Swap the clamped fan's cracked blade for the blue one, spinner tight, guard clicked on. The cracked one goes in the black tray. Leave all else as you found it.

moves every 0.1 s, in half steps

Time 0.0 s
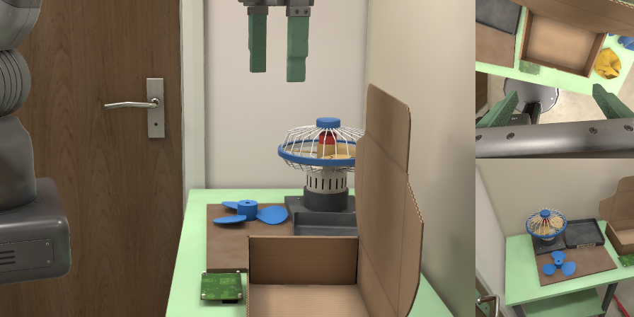C513 R512523451500600500534500406110e434424481

R498498502
R498498514
R499498532500498500500
R498498556
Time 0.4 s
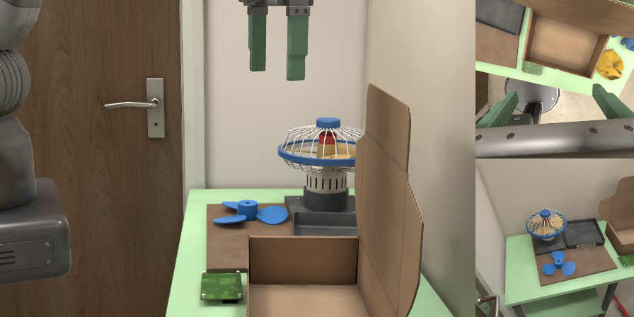C513 R512522456500600500535500406110e433424481

R497498578500498500500
R496498592
R497498601500498500500
R497498603
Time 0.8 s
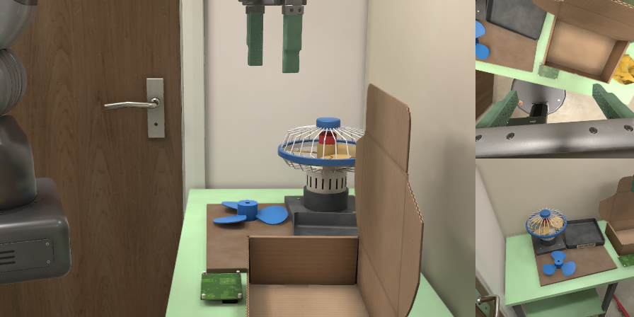C513 R512522476500600499536500407110e430423486

R497498603502496500500
R499496603
R499496603
R499498603500498498500
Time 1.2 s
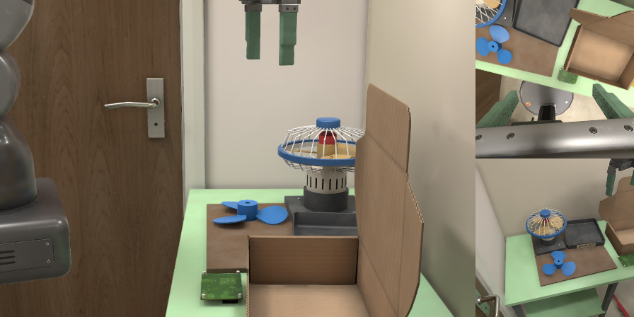C513 R512522499500600500538500407110e429423491

R497498603
R497498603502498500500
R499498601502496500500
R499498601
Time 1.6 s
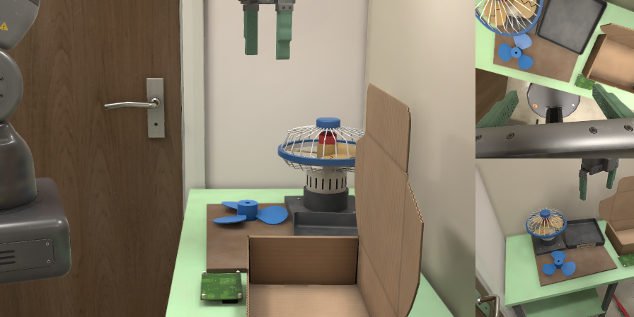C513 R512522521500600499540499408110e431424498

R497496601502498500500
R498498597502498500500
R498498593
R499498575500498500500
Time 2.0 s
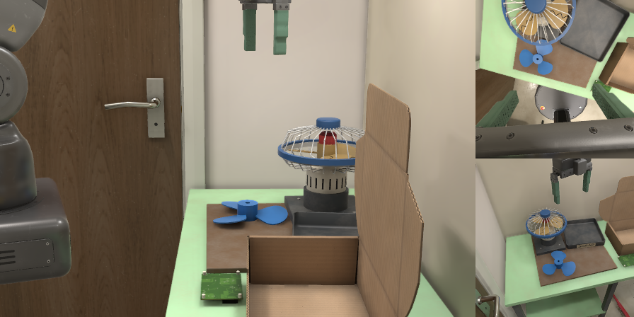C513 R512521543500600500541500409110e434426505

R498498552500496500500
R498498528
hold
hold
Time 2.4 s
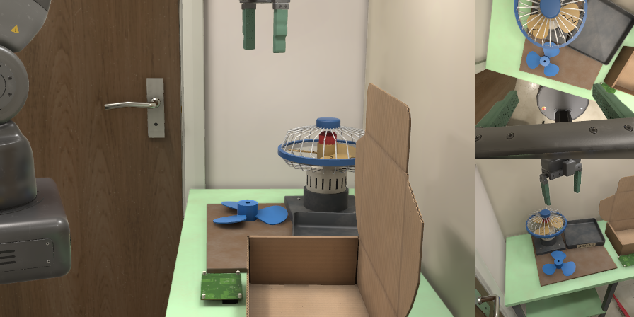C513 R512521548500600499542499409110e436427509

hold
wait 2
R496498497
hold
hold
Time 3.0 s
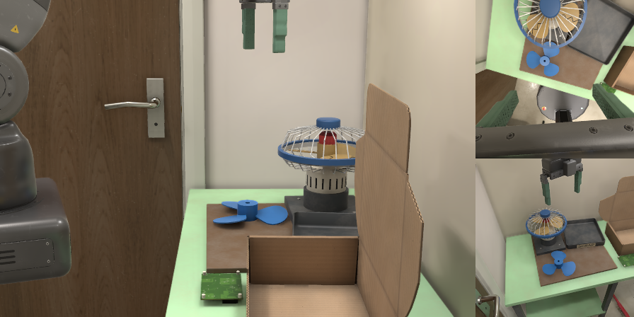C513 R511521548500600500542500409110e435427509

R498502498500500500460
R496520501500502500460
R493544505502504500460
R493572509502506500500
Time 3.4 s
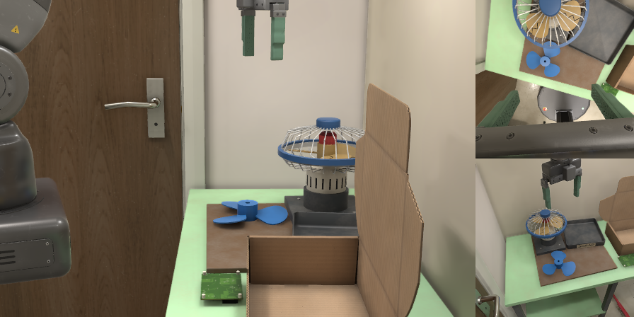C513 R511526548500600500541500409095e437428510

R490594511500506500465
R488604512500504498500
R488604514500504498500
R488604514500506500500
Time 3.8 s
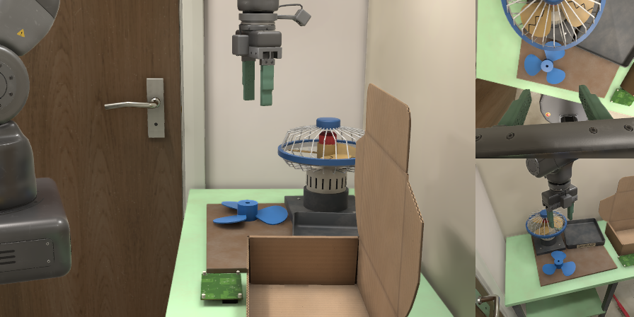C513 R509545551500600500538500407070e444432518

R488606512500506500500
R488606512
R488602512502504498500
R488598510502506498500
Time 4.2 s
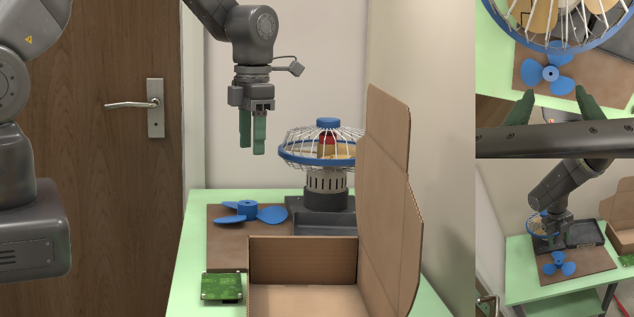C513 R506572555500600500534500406060e453441528

R491590509500506500500
R493566507500504500500
R495542503500504500500
R496518499
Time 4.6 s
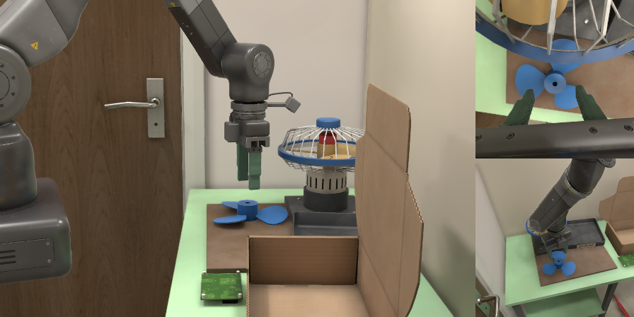C513 R505587556500600499530500405060e460450536

hold
R500498498
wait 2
R498498500
hold
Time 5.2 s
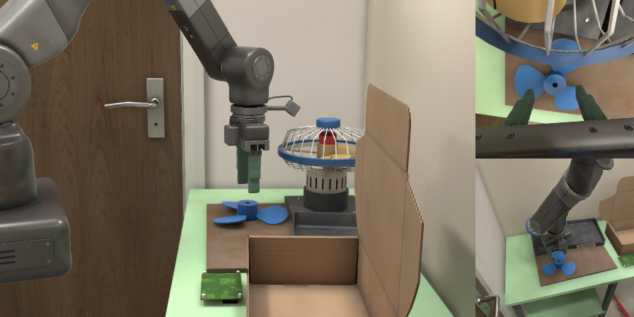C513 R505588556500600500530500405060e460450537

R498498500
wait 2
R498514498
R498528498
R498536498
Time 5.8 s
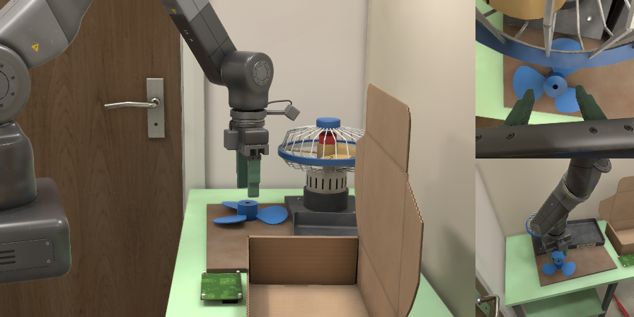C513 R505591556500600499530500405060e462452538

R498534498
R498530498
R498522498
R498512498
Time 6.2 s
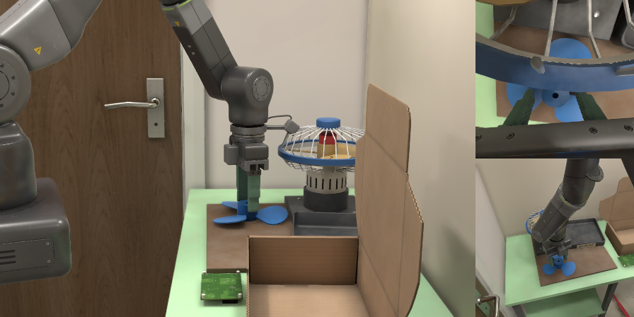C513 R505598556500600500530500405060e465457541

hold
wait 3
R500498498500500500460
R500498498500500500460
R498498498502500500460
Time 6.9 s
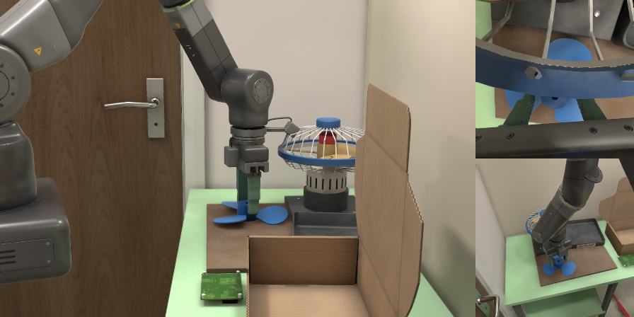C513 R505598556500600499530500405050e465457541

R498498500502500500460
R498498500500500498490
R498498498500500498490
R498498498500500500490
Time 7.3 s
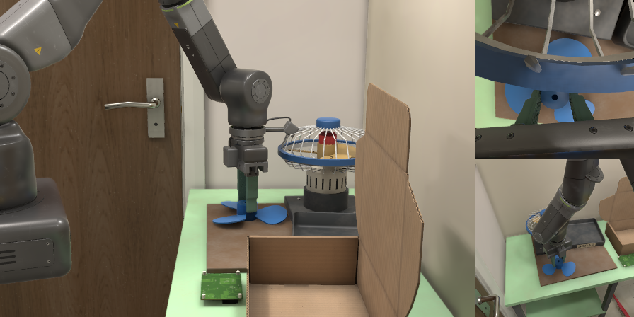C513 R505598556500600500530500405039e465457541

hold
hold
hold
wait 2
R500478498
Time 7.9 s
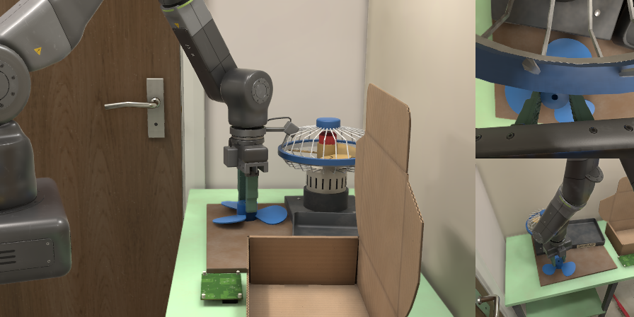C513 R505598556500600500530500405039e465457541

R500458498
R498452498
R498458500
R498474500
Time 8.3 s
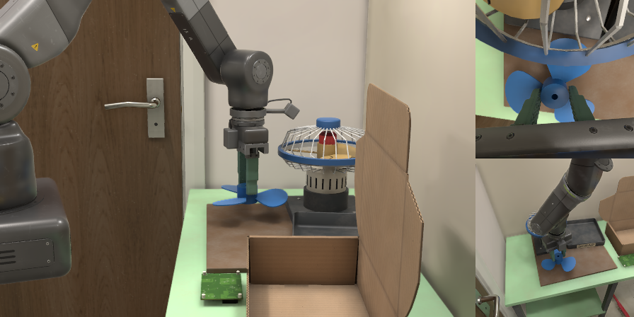C513 R505589556500600500530500405040e461451537

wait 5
R500498498
hold
hold
hold
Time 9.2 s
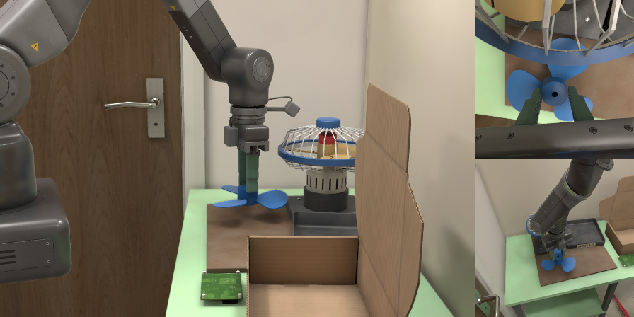C513 R505588556500600500530500405039e460451537

R498512498
R498524498
R498528498
R500526498
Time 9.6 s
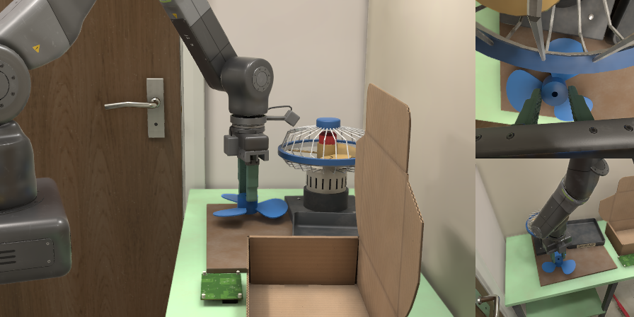C513 R505593556500600500530500405039e462453539

R498522498
R498516498500500500511
hold
hold
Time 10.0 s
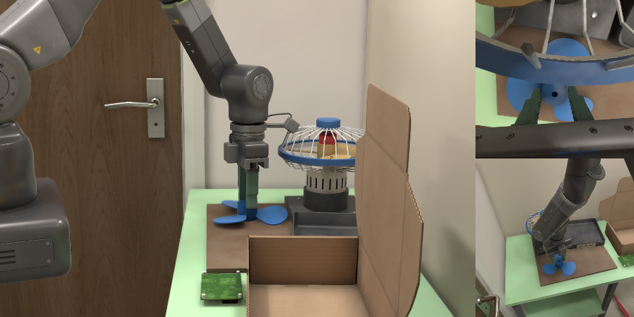C513 R505596556500600500530500405039e464456540

hold
hold
R500500500
hold
hold
R498498498
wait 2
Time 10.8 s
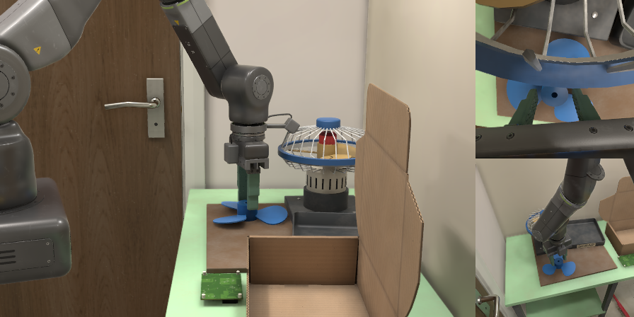C513 R505597556500600500530500405050e464456540

R498506498
R498512498500500500460
R498508498500500500460
R498500500500500500460
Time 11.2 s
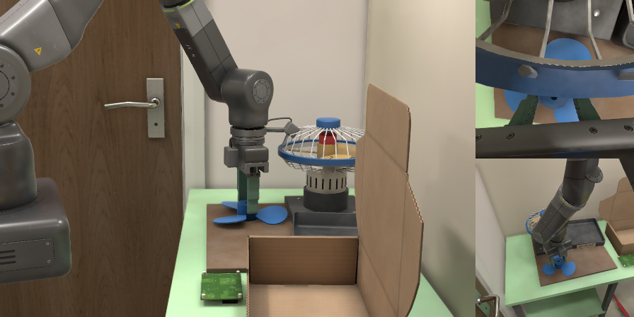C513 R505598556500600500530500405050e465457541

hold
R498498498500500500460
hold
hold
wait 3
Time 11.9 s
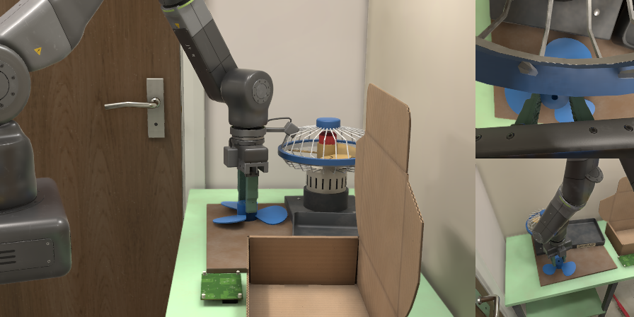C513 R505598556500600499530500405039e465457541

R500478500
R500458500
R498452498
R498458498
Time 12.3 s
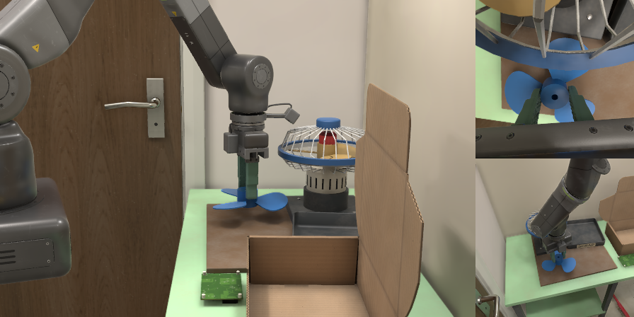C513 R505590556500600500530500405039e462453538

R498474498
hold
hold
R497494477502502498500
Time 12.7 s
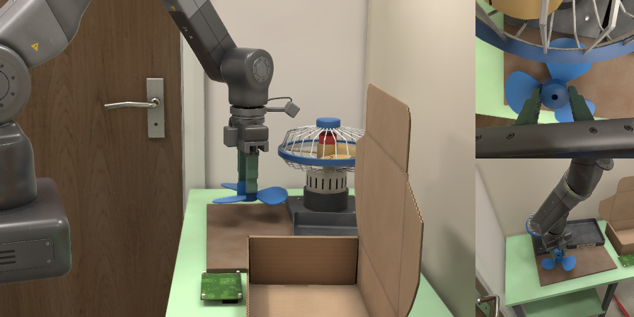C513 R505588555500600500530500405039e460451537

R495490451
R492486420
R490484402500502500500
R490484391
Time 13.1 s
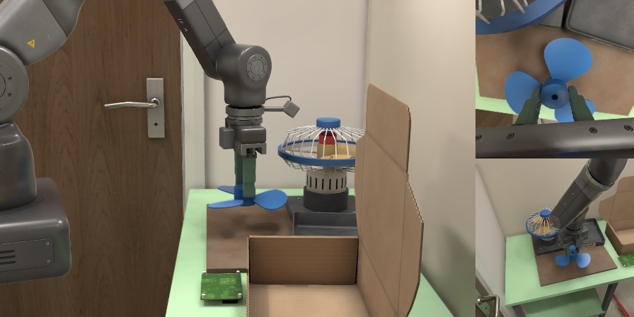C513 R503585538500600501528501404039e461446528

R488486387498502500500
R488492387
R488498391
R490510402500502500500
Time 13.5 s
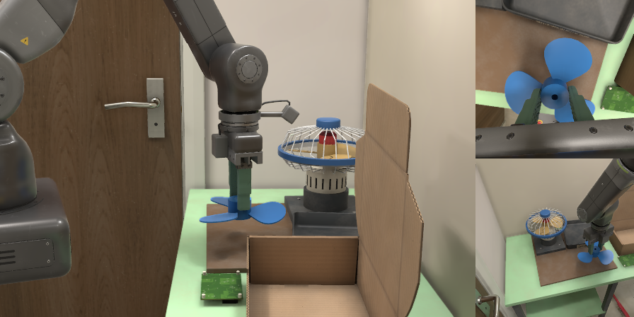C513 R501585514500600501528501404039e463441515

R492520420
R495530453
R497536481
R499538496498500500500
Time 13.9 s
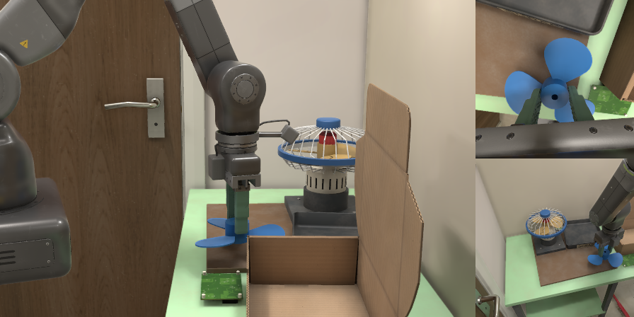C513 R500592505500600501527500404039e469445510

R498538500
R498534502
R498528502
R498516500
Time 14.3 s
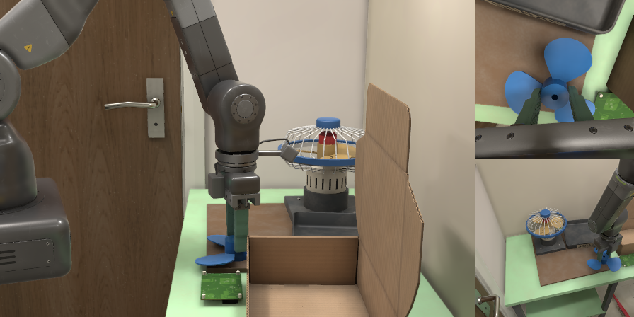C513 R500598505500600500527500404039e476451513

hold
hold
R500504500500500500521
hold
hold
